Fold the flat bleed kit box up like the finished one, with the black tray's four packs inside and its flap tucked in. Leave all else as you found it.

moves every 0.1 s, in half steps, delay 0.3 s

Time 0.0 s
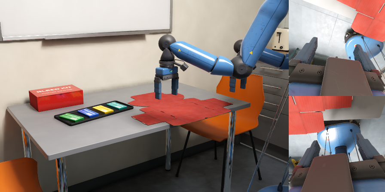C515 R628602660500600500574500567094e702559637 L525589583500600500574500567094e600553568

hold
R500494500 L500494500
R500480500e500482500 L500480500e500482500
R500464500e500464500 L500464500e500464500
R500458500e500456500 L500456500e500456500
R502462500e502458500 L502460500e502458500
R502472500e502466500 L502472500e502468500
R500488500
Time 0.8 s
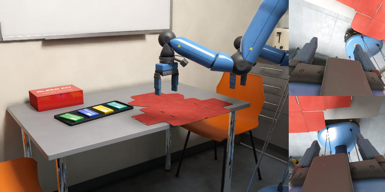C515 R627595660500600500574500567094e702553637 L525582583500600500574500567094e600547568

L500498500
hold
hold
hold
B500501500
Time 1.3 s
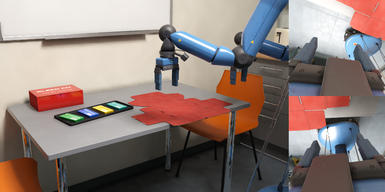C515 R627591660500600500574500567094e702549637 L525578583500600500574500567094e600543568

B502507498
B506517495
B510529492
B513540489
B516548486
B519554485
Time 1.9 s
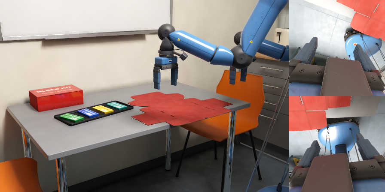C515 R625591659499600500575501566094e697549634 L522577583499600500575501566094e594543566

B520558484
B520560483
B520559482
B519556483
B517552485
